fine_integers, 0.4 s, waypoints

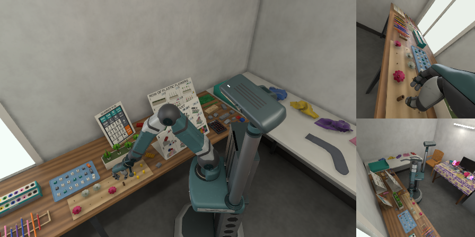R 563 -8 91, 0 0 -100, 100 -4 0, 27, tips 15 26 124, 24 67 126, 6 68 125. Base. Camera 151 690 1192, 6 -75 -66, -100 -6 -3
56306,-767,9128,22680,21697,27,2661,1515,2599,12429,2372,6739,12563,632,6781,12527,0,0,0

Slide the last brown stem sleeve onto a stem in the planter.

56167,-696,3177,22686,21703,24,2678,1511,2612,12429,2347,6797,12566,631,6766,12522,-12,0,-4
